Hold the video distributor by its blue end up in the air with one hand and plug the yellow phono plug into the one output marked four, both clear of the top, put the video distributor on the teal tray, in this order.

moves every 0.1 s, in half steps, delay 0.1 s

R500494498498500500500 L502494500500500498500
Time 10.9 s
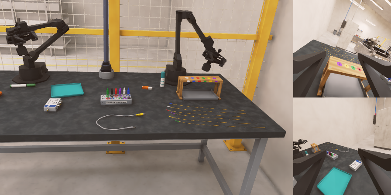C525 R355568561583508445444513418066 L609591578491507401409459505066

R503498495506488499500 L499494496501502494500
R508504490516470497500 L492494491503506487496
R518514478523444503500 L482492483507516476500
R527528462526420515500 L468488476509524465497
R541548442517400531500 L456486466513536454500
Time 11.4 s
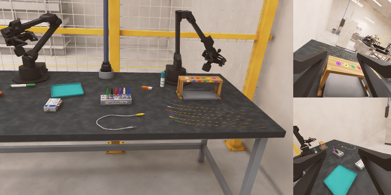C525 R357570559592512463461521410066 L607592577487510401407464508059

R556570427503390542500 L444486459514546442500
R567584412481386547500 L428484450514562430500
R575590400465388546500 L414482442511576418496
R579592391450392543500 L405480438506588413500
R580592387441398539500 L403480437499596410500
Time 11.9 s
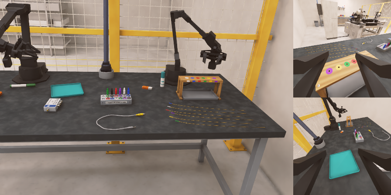C525 R368585544585541533529515406066 L593590568459530414410502544055

R578594387434404534500 L400482435492602412500
R574596386430408529500 L400486431487606417496
R569598389432410527500 L399492427482608422500
R563602393436412526500 L401500427477608429500
R553600403442416527500 L403512427474606436500
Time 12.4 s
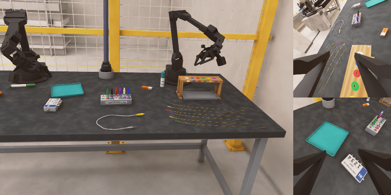C525 R383605523541575551583492444066 L572589554434558453476542587051

R541592414447418528500 L405520428473604440495
R531576426454426526500 L405524426470602445500
R526558439462438522500 L407524426469600449500
R521540453471456516500 L409526425468598454500
R517524466480472510500 L413532426466594456496
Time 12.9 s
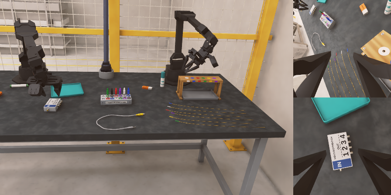C525 R390624509502593537600499497066 L552595541439579489555551566046

R513510475487486505500 L415536428467592458500
L415536428465590460500
L413534428465588462500
L411532427464588465496
L411532425464586467500
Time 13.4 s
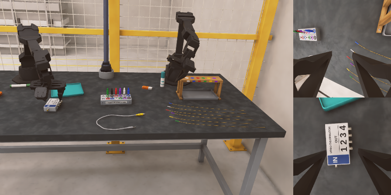C525 R392628506495595532600504505066 L535604528462592504592538505038

L410532423464584467500
L412534422465582469500
L414536422467580468495
L419538425467578468500
L424540428469574470500
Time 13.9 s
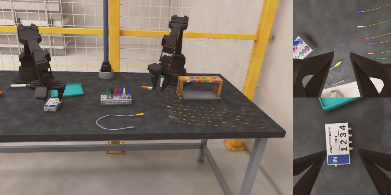C525 R392628506495595532600504505066 L517614515486599500583512445033

L427536434469570472500
L432530439472564473496
L439524445475556477500
L448520448479546480500
L458516454483536485500
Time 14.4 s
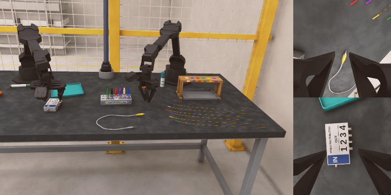C525 R392628506495595532600504505066 L505623505501599488551489415029

L465510460486526491496
L473502467487518495500
L476496472
hold
L486486484
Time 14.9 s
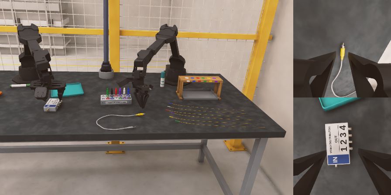C525 R392628506495595532600504505066 L499629499507598480533479408025

L489482488495502503500
L492482489
hold
R499490488 L491486488
R490492482 L488490482495500503500
R482502475 L485500477493500504500
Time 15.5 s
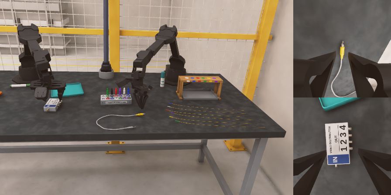C525 R392628506495595532600504506066 L498629498506598480533479408025

R481512469494502499500 L483508477
R488522470 L484516481
R497524474 L487520486
R504520479 L488516492
R506512482 L491510494496500501500
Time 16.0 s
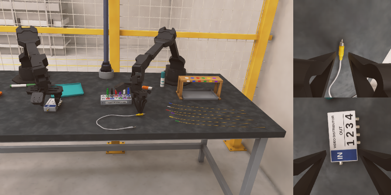C525 R388633502494595531600504505066 L497635496506598479533478408025

R505502485 L493506497
hold
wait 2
R509480494495500495500
R512474499493500495460 L493490495496500501475
R515472501492500493460
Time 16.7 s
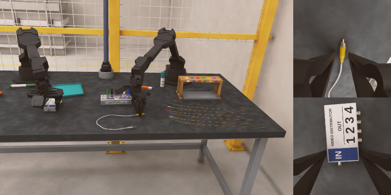C525 R389636501494595531600504505066 L497637496506598479533478408025

R513470501493500495460
R511464496493500495460
R511464494493500495490
R509464494493500495490
R509462494493500495490 L492482493496502503500
R507454496 L490458490493502504500
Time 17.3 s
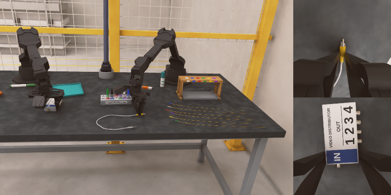C525 R390637502494595531600504505054 L496637496507598479533478408009

R504442501 L487430486491502506500
R497416507489508496500 L491402486489498508500
R492388512485520495500 L495378485488496513500
R499366525474540493500 L497350486486488519500
R513360540465556491500 L496332489485478528500
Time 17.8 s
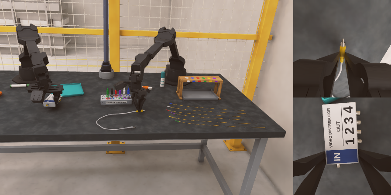C525 R389632504495595530600505501054 L496633496506598479534479408009

R534376562461570488500 L475322497484468538500
R559402584460574486500 L446322507483462546500
R581428602463578481500 L413344523486460552500
R590446608464578477500 L385370538489462553500
R591454603468580472500 L363394549493462555500
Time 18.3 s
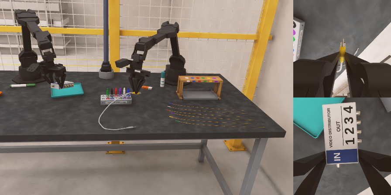C525 R396614519509599506585495447054 L489608498488596474561487422009

R585458594469578468500 L351408552494464557500
R573460587472578463500 L350414552496464558500
R564460579473576459500 L353416551498464560500
R554460564476574454500 L361428548504464558500
R548462551478568454500 L367438548508464558500
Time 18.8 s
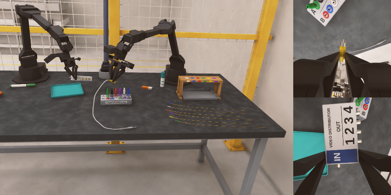C525 R411611538524595479537471412054 L460598507463587468581513443009

R536464535481554459500 L380434550510466557500
R527466523485536468500 L393430553510468557500
R517468511490518480500 L416440559512474555500
L437446560511476551500
L463452557507482542500
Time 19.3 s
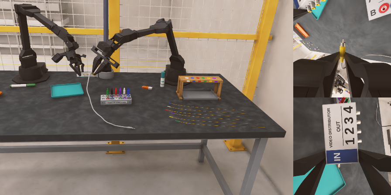C525 R417609545532587462499461408054 L438595518442574466581548466009

L482462551502488530500
L494466540498494519500
L498464527
L499460516
hold
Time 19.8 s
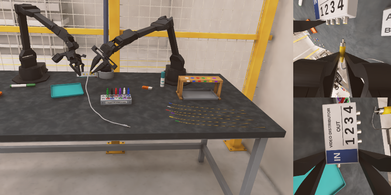C525 R417609545532587462499460408054 L435596526436568465577559474009

hold
L499452504
hold
hold
hold
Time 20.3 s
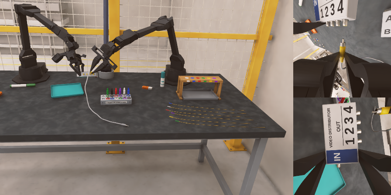C525 R417609545532587462499460408054 L435597526436568465577559475009

hold
hold
hold
hold
hold
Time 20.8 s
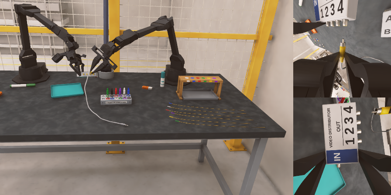C525 R417609545532587462499460408054 L435597526436568465577559475009

hold
R504472497 L498456509495502507500
R504474497496502491500 L497458513497502505500
L495462517499504504500
R504472497496504491500 L496464519
L497460517
L499456515495502505500
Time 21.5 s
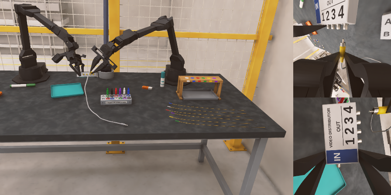C525 R417610545532587462498460408054 L435597528436569467577559475009

L501454514
L501454514
L501456512495500505500
hold
hold
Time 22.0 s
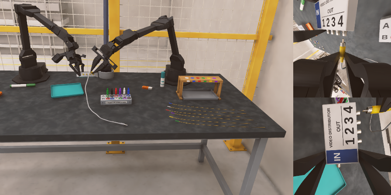C525 R417610545532586461497460408054 L435598530436570468577559475009

hold
L497454507493502508500
L497456507
L495460507
L495460505
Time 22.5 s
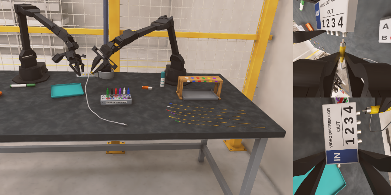C525 R417610545532586461497460408054 L435598530437570468577558475009

L497462507
L498462509493500508500
L498464511
L496460511
L498458509
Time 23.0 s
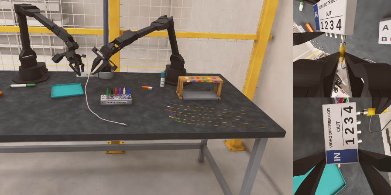C525 R417610545532586461497460408054 L435599530436570467577558475009

hold
hold
hold
R499468488496506491500 L489472515499504504500
R495464477496510489500 L481488526502506502500
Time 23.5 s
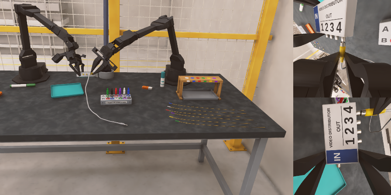C525 R417610545532586461497460408054 L435600531436570467577559475009

R491460465497516486500 L472494543506510501500
R484458454497522484500 L463496559506514499500
R478454445496528482500 L455492577504516501500
R474448436496534480500 L448488593504518499500
R471446430497538478500 L440498603504516489500
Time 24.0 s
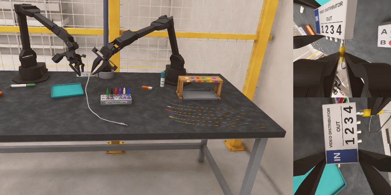C525 R417609545532586461497460408054 L435600532437571469577559476009

R468444427499542476500 L436510612505512474500
R466446427499544476500 L432510613503510465500
R466446427499544476500 L432512614502508461500
L433510616500510459500
R468446427 L433508618500510463500
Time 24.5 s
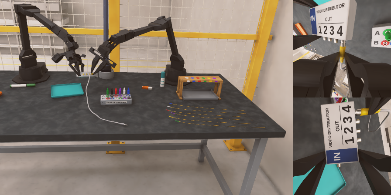C525 R417609545532586461496460409054 L435601532448578467585550483009

L433508616502514473500
R468446427497540476500 L432506613503518485500
hold
hold
R479454447498532480500 L446496585504518499500
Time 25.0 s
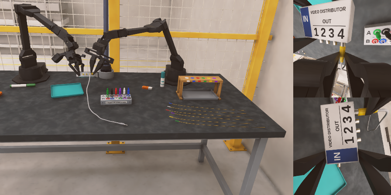C525 R417609544532586460495460409054 L435601533466586462594532488009

R489460468498522482500 L461488559500512500500
R497468486499514486500 L476480532498506502500
R505474505498504490500 L491472504495502503500
R509476514498498492500 L501466487495498505500
R513478522497492495500 L509462476493496506500
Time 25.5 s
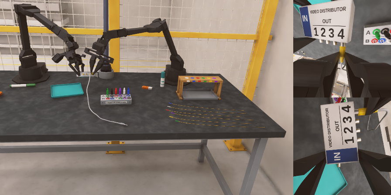C525 R417609545532586460493460408054 L435601533467586461595530488009

R515478521 L510462471
R514478519 L511462473
R510476510497494495500 L503468483495498505500
R507474503497498495500 L496472493495500505500
R506472501 L495472495
R506472499
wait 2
L495474495497500505510
L495474495497500505507
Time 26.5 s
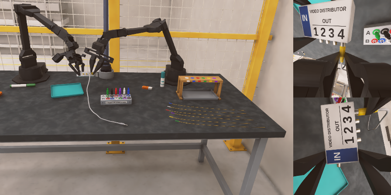C525 R417609545532586460492461408054 L435601533468586461595530488009

hold
R508472498496500493500
L498472498497500505513
R506474499 L502464502
L510448508495500507500
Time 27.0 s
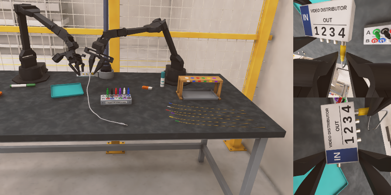C525 R416609545532586461493461408054 L435600533467586461595530488016

L517430515
R500476502500502492500 L532410524
R489478508504506491500 L543400530496500509500
R466482522510512490500 L555406536499502506500
R440488535518518490500 L567418539503502504500
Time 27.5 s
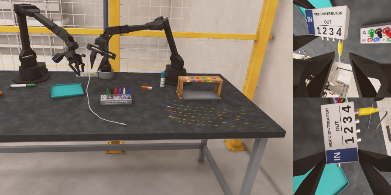C525 R416610546532587462492462408054 L439595536467586461594530488029

R413492551525524491500 L579432536506502501500
R391496564529526492500 L587444535508500500500
R380504568529528492500 L589456534508502500500
R380516568529528492500 L585464535510502500500
R396538559529528494500 L576468533510502500500
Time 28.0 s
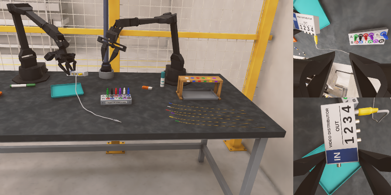C525 R399612556530591472477479405054 L453587543469589467595529488029

R420562548530528496500 L565472529510502500500
R450580533526526499500 L552472524508502500500
R477586515520522498500 L539472518506502501500
R495584505514514499500 L525472513
R502570500508508498500 L514472507501500504500
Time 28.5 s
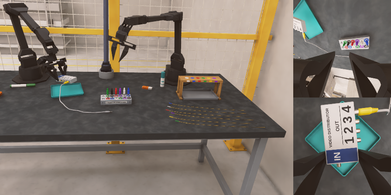C525 R383625566526595486460497408054 L464587549471593476596527489029

R504552497
R504536497
R502522498500502498500 L504474501497500505500
hold
hold
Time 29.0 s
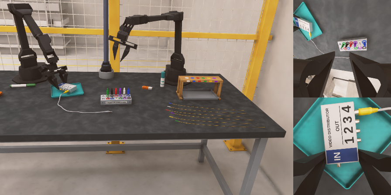C525 R383636566525596489457501410054 L466587549472593478596526489029

L504472501
hold
hold
hold
hold
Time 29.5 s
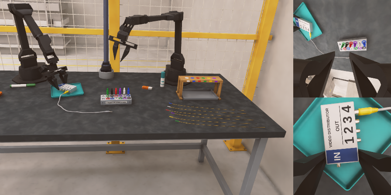C525 R383636566526596489457501410054 L466587550472593478596526489029

hold
R504502499
R504506499500500500510
R504506499500500500507
hold
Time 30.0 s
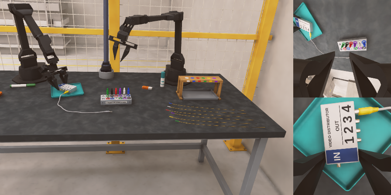C525 R383637566525596489457501410061 L466587550472593478596526489029

hold
R502500500500500498504
R504490499
R504474499
R500448498497500496500
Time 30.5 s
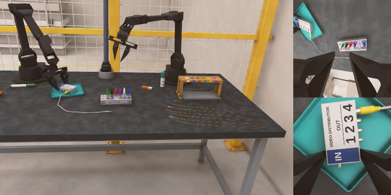C525 R383637566526596489457501410065 L466587550472593478596526489029

R497420496495502495500
R489400494
R474396495495502497500
R454402497496502501500
R443410500497502505500
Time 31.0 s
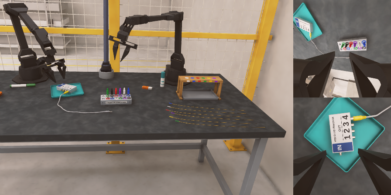C525 R380625567526596488456501410065 L466587550472593478596526489029

R439420503497502507500
R444428504498502509500
R457442501497502507500
R469456500497502505500
R485470497
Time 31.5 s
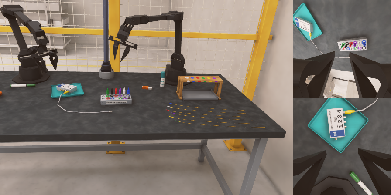C525 R367611568519597488455498411065 L466587550472593478596526489029

hold
R501484494498500498500
hold
hold
hold
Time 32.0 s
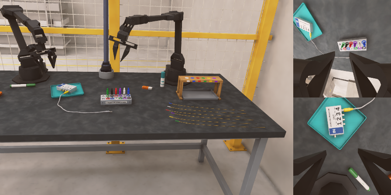C525 R365610568517598488455497411065 L466587550472593478596526489029

hold
hold
hold
hold
hold
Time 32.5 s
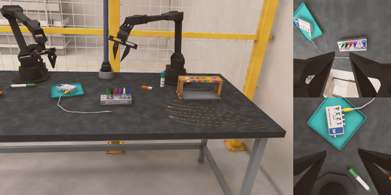C525 R365610568517598488455497411065 L466587550472593478596526489029

done
